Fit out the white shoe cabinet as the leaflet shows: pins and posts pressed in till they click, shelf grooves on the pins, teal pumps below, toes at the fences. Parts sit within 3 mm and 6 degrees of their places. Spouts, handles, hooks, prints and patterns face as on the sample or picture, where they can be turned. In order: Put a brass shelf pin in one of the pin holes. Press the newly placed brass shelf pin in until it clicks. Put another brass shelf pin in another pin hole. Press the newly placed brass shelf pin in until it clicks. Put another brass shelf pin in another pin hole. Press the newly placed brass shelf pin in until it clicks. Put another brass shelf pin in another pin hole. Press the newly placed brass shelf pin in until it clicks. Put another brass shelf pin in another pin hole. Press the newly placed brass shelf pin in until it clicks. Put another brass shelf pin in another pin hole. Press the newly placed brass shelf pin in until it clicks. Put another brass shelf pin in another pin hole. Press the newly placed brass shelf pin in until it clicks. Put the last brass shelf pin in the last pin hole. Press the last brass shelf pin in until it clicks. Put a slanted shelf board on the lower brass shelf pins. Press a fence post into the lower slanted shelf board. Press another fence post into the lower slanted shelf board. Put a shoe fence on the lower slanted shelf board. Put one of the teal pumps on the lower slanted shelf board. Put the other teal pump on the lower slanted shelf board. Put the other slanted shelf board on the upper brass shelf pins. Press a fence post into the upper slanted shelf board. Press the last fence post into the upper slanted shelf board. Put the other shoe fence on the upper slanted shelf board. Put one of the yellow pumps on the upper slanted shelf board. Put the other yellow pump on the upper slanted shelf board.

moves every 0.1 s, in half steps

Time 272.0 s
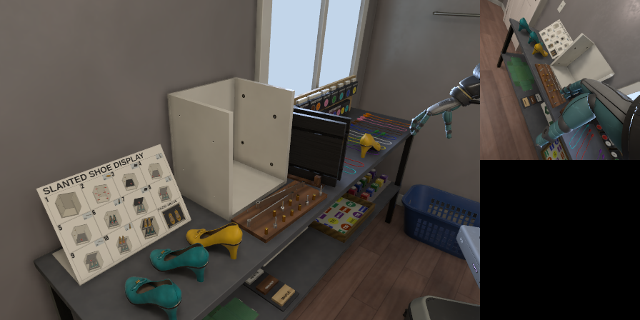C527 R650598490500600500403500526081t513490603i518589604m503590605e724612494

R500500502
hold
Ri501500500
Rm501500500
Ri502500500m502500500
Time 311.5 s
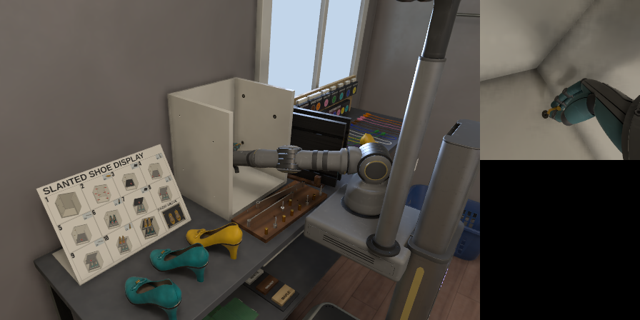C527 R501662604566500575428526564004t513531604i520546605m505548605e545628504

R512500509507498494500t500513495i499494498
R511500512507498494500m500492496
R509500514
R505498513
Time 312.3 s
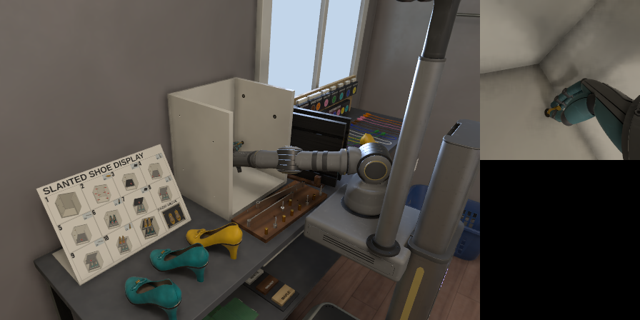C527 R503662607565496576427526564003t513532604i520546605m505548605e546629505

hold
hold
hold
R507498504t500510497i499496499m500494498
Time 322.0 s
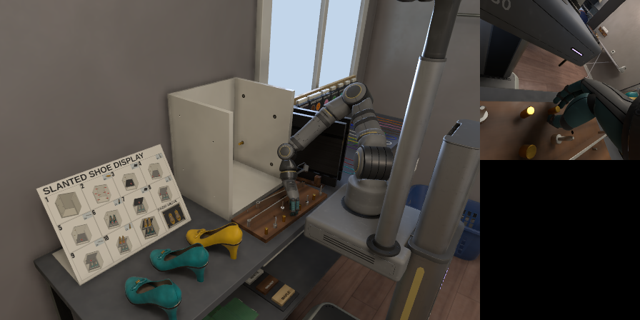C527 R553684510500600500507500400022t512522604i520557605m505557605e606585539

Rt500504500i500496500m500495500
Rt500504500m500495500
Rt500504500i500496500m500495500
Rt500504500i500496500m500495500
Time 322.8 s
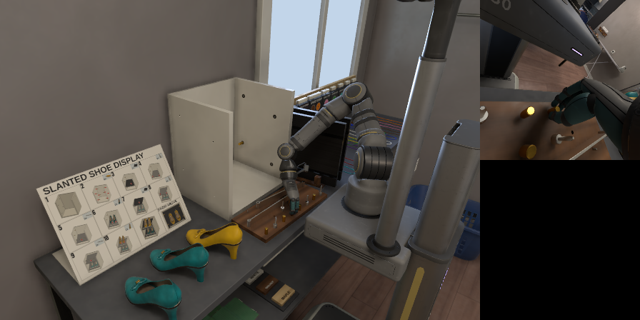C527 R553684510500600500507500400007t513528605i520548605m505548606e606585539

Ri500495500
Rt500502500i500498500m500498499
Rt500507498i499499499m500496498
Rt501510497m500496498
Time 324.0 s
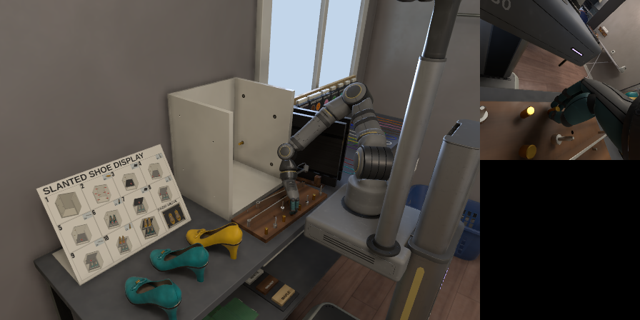C527 R553684510500600500507500400005t513529604i520546606m506547605e606585539

R500478500
R498464500498502499500
R496454499497504497500
R485454499492512492500
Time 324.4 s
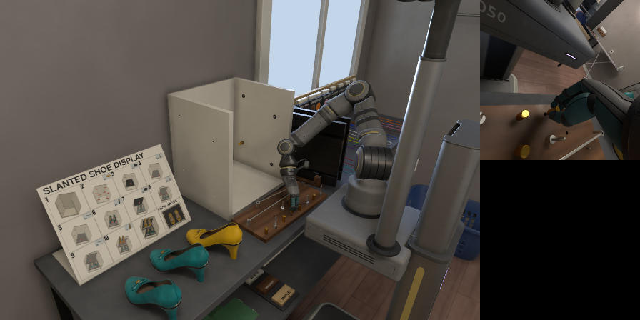C527 R553679510501600499505499400005t513529604i520546606m506547605e607583537

R477458499487518487500
R467468499481526480500
R461476499478532474500
R459484499477536471500
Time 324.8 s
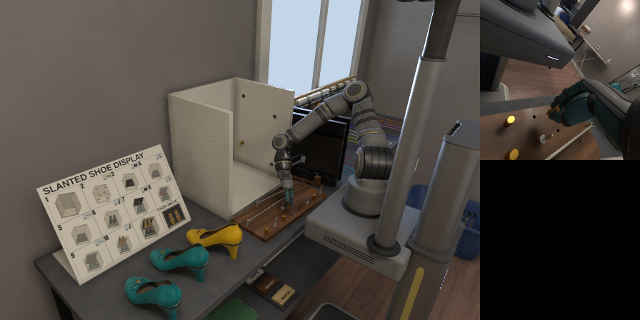C527 R548674509511599489491490401005t513529604i520546606m506547605e606583538

R459488499477538471500t499507498m499496498
R459492499475538471500
R461494501475538471500
R464496502475538471500
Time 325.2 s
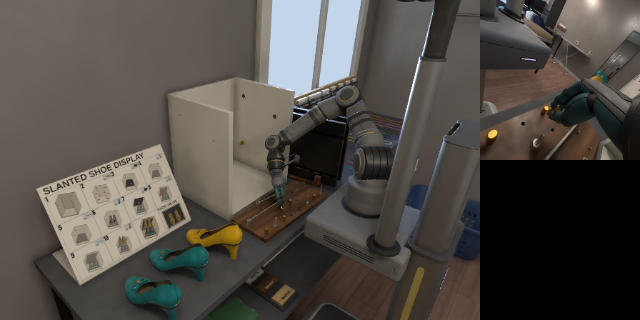C527 R542673508523593473469481407005t512529604i520546605m505547605e601588540

R466496504475538471500
R468498503475538471500
R472500504475538473500
R475502506475538473500
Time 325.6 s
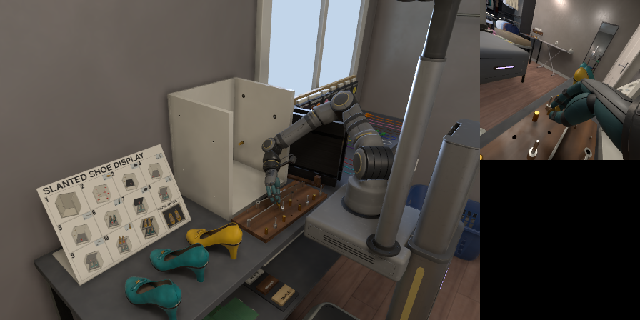C527 R538672508530585456448475418005t512529604i520546605m505547605e598594543

R477502507475538473500
R479502509475538471500
R481502508475538471500
R484504510475538471500
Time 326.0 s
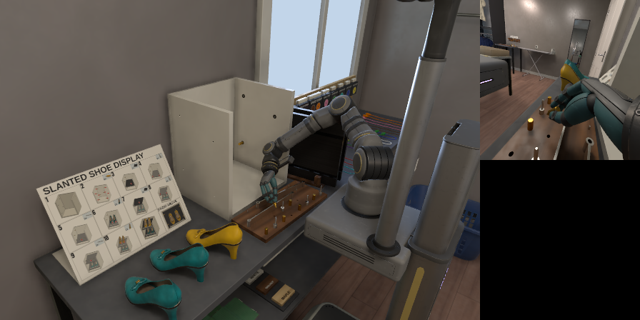C527 R535672509531573439429475434005t512529604i520546605m505547605e597598544

R486504509475538471500
R486504509475540473500
R486502509475540473500
R485502508475538471500
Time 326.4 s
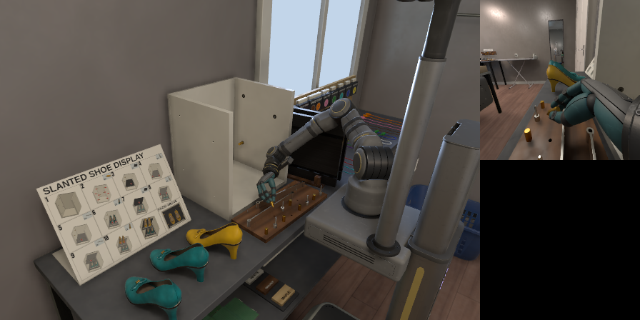C527 R532672510526559424413480454005t512529604i520546605m505547605e599601546

R485500508473538471500
R485498508475538471500
R486498509475538471500
R484498510475538471500
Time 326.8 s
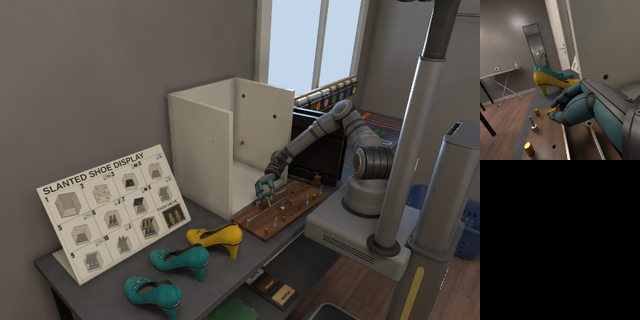C527 R530672510518544412404489475005t512529604i520546605m505547605e601603546

R480498511475538471500
R478498511475538471500
R476498514475538471500
R475498516477538471500
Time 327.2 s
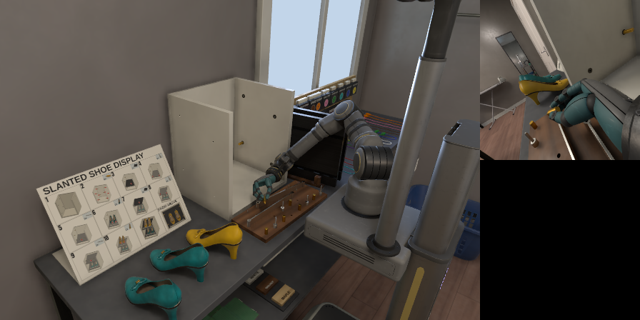C527 R526671512505530405400503496005t512529604i520546605m505547605e603604547

R471498517477538471500
R468500522477538471500
R467502524475540471500
R463504527475540471500
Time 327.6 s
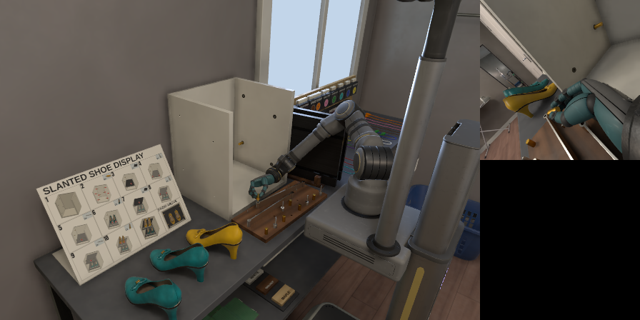C527 R520671515489518402403520515005t512529604i520546605m505547605e604603547

R462504529475540471500
R458506532477538471500
R454506533477538472500
R453508536477538472500
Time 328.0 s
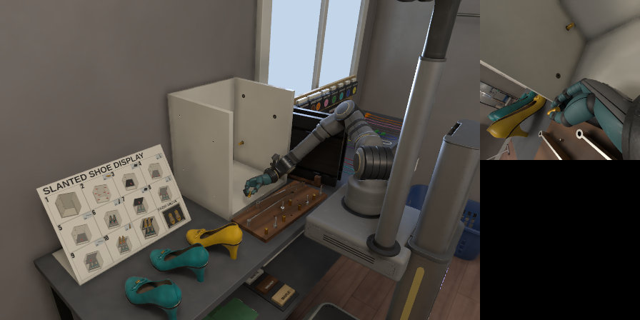C527 R513671520471508405412537530005t512529604i520546605m505547605e604604547

R451508536475540473500
R449508537475540471500
R447508537475540471500
R447508535477538472500
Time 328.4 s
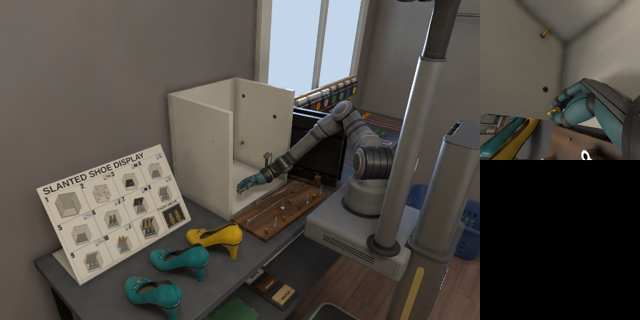C527 R505673526453502412427554541005t512529604i520546605m505547605e602604547

R446508533478538474500
R447508527480534476500
R451508520483528479500
R459506508486522485500
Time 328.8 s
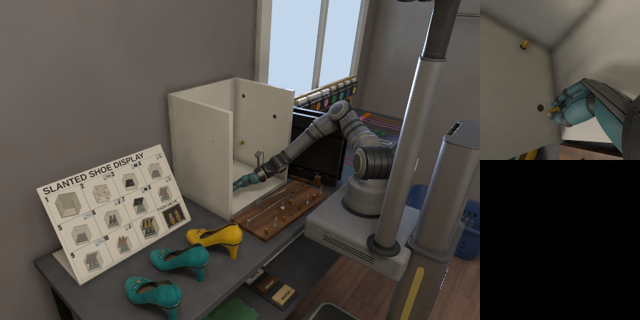C527 R496674530438500421442567546005t512529604i520546605m505547605e598604546

R465504498491516490500
R471502490494510493500
R478500487
R485500489
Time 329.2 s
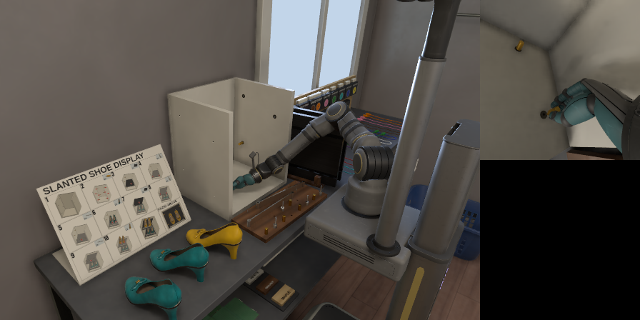C527 R491674529434500425447571547005t512529604i520546605m505547605e596605546

hold
hold
R500498500
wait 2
Rt501506498i499497498
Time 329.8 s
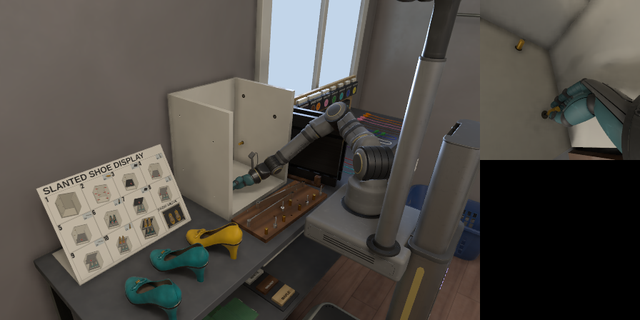C527 R491674528434500425447571547005t512529604i520546605m505547605e595605546

R500498500t501508498i499496498m500495498
R495498495t501509498
R492498492
R489500490
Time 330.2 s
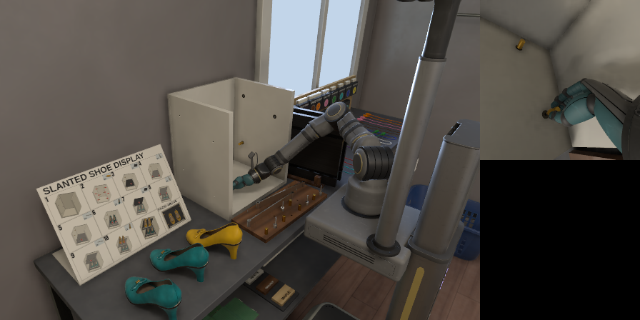C527 R490674528434500425447571547004t512529605i520546605m505547606e595605546

R490502492t501509497
R492504494
R492504492
R489502486
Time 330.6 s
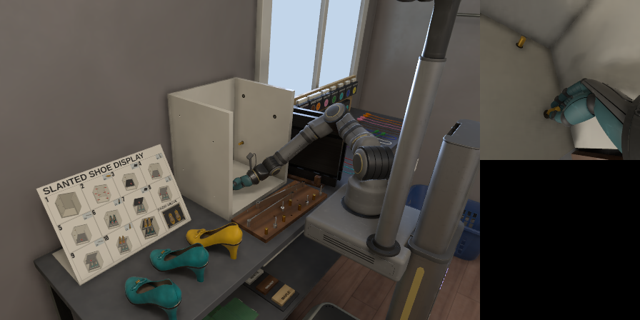C527 R489675526434500425447571547004t512530604i520546605m505547606e594606546

R488500482
R488498484
Rt501510497i499495498m499493497
Rt501511497i499494498
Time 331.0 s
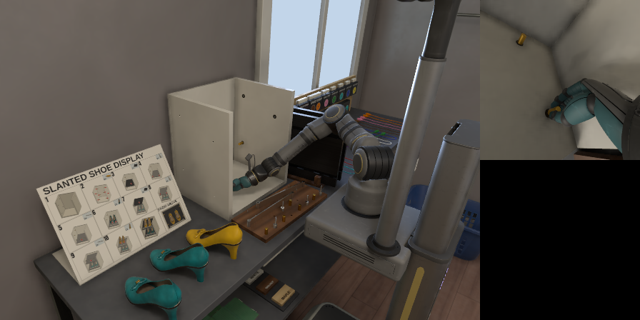C527 R488675525434500425447571547004t512530604i520545605m505547605e594607546

Rt501513496
Rm500493497
hold
Rt501510497i499496498m500495497
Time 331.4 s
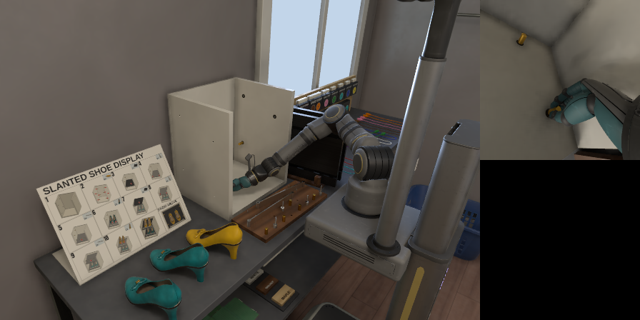C527 R488675525434500425447571547003t512530604i520545605m505546605e594608546

R497498497t500503499i500499499m500498499
R500498500t500499500i500501500m499500500
R503498503t500499500i500501500m500501500
R505498505t500498500i500502500m500502500
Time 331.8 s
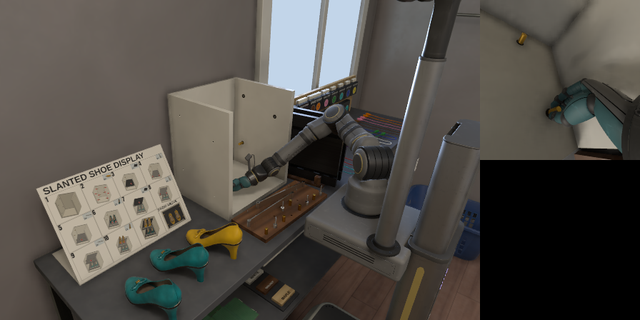C527 R488675525434500425447571547006t512528605i520546605m504547605e594607546

R511498512t500498500i500503500m500503500
R517500519t500495500i500507500m500507500
R523498519t500494500i500509501m500509500
R524498515t500496500m501506500
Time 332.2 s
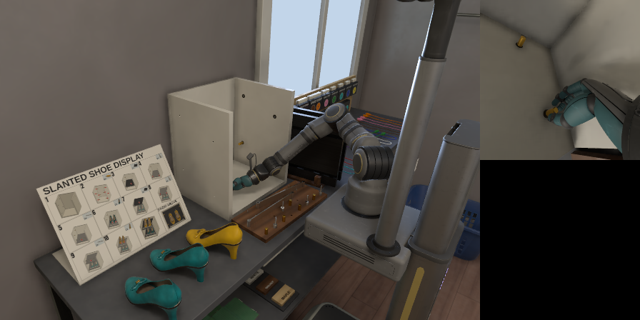C527 R490675527434500425447571547017t512524605i521553605m505554605e595606546

R525494500
R524492490
R517490484
R509494486
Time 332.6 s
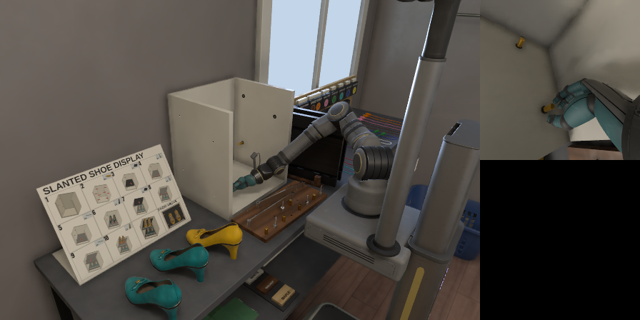C527 R493674526434500425447571547022t512522604i521556606m505557605e598605546

R501496487
R495498489
R493498487
R491498486i499500500
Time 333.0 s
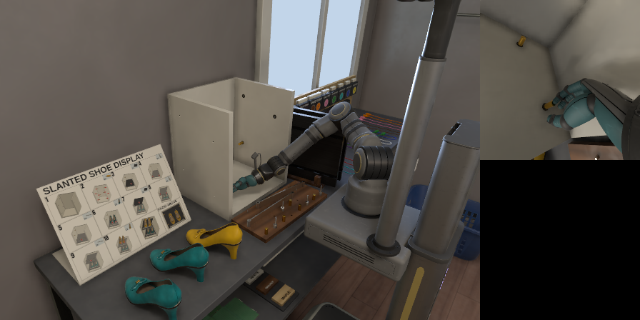C527 R493674525433500425448571547022t512522604i521556606m505557605e599605547

R488498482
R487498478
R487498478
R487498478i500502500
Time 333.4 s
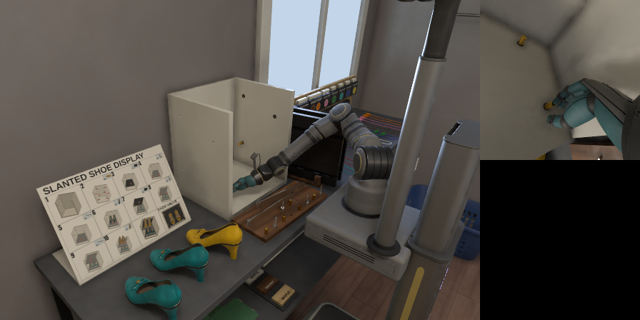C527 R493673524433500426448571548022t512522604i520555605m505557605e599606547

hold
hold
hold
R498498490
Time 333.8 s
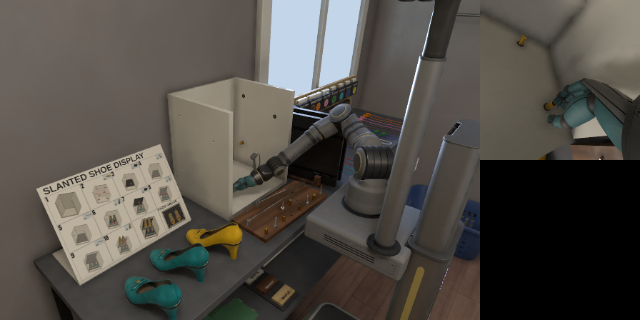C527 R492673524432501426448571548022t512522604i520556604m505557605e600607547

R504498501i500502502
R512498509
R518500516500498500500
R526500525499502496500
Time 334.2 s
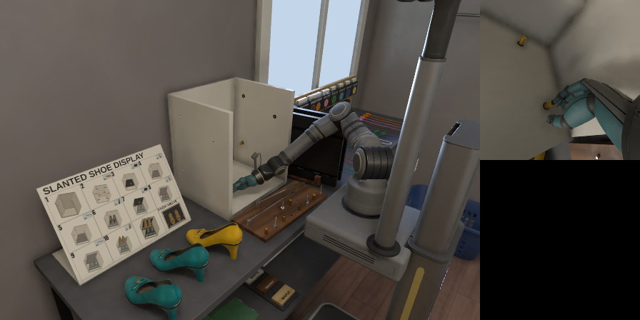C527 R494673525433500425448571547023t512522604i520558606m505557605e599605547

R533500529500506492500i500499500
R540500522500512484500i500499499
R542500513500518475500i500499499
R546500504502524467500
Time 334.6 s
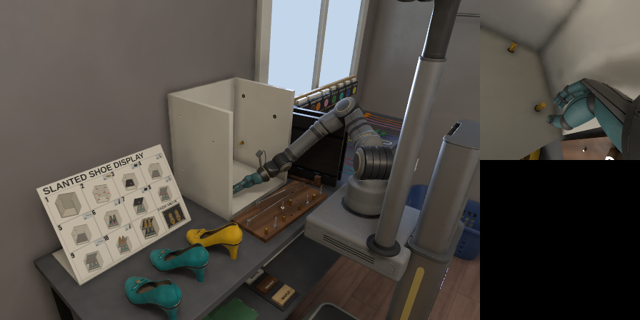C527 R500674529429506430457575550022t512522604i520557605m505557605e603600546

R547500497501526461500
R545500492502528456500
R544500488502530456500
R542496486502532454500e544492494
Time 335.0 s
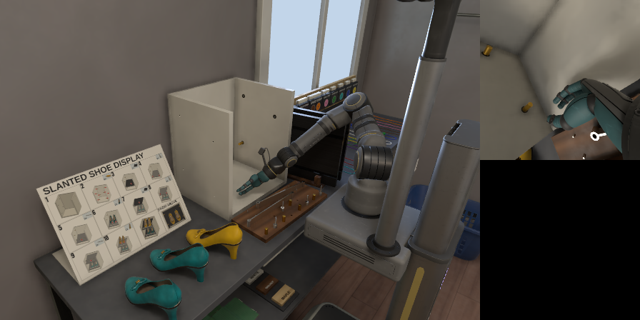C527 R506674528422524442483581556022t512522604i520557605m505557605e610595544

R540494487502532456500e522476489
R537490489502532456500e493448477
R534490488502532456500e480442474
R532488488502532456500
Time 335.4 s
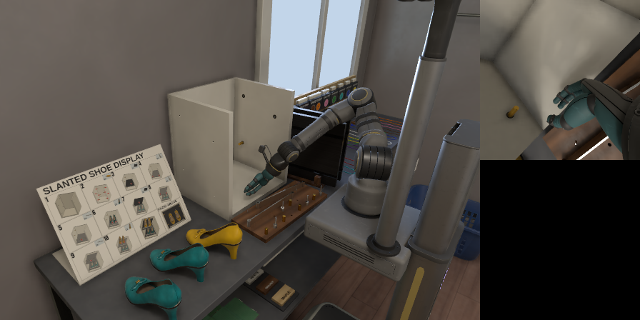C527 R512674527421543456512581557022t512522604i520557605m505557605e612590542

R530486487500534457500
R530484487500534457500
R532484486500534457500
R534484486502532454500
